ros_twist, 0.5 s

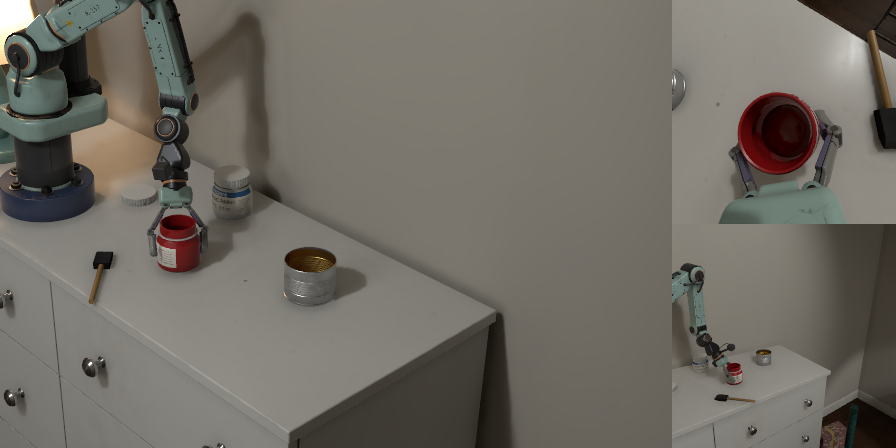R 347 30 32, 48 -33 -81, -57 -82 0, 69. Camera 1645 -959 936, -61 64 -46, 71 70 3

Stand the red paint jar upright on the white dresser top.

twist: {linear: {x: 0.000, y: -0.001, z: -0.004}, angular: {x: 0.00, y: 0.00, z: 0.00}}
gripper: {position: 0.060}
